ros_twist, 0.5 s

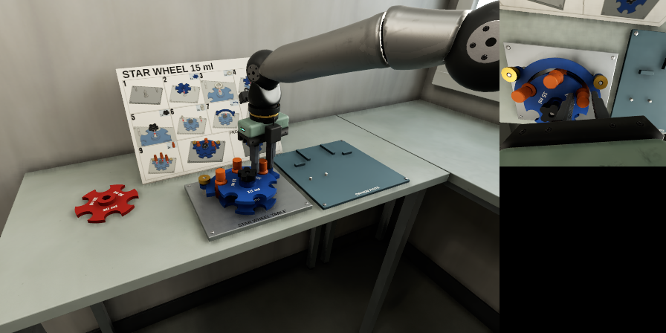R 725 -64 66, 0 0 -100, -21 -98 0, 33. Base. Camera 336 399 422, 58 -63 -51, -73 -68 0

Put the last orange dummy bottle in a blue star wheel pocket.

twist: {linear: {x: -0.005, y: 0.006, z: 0.091}, angular: {x: -0.01, y: -0.01, z: 0.02}}
gripper: {position: 0.033}
cmd_vel: {linear: {x: 0.000, y: 0.000}, angular: {z: 0.000}}
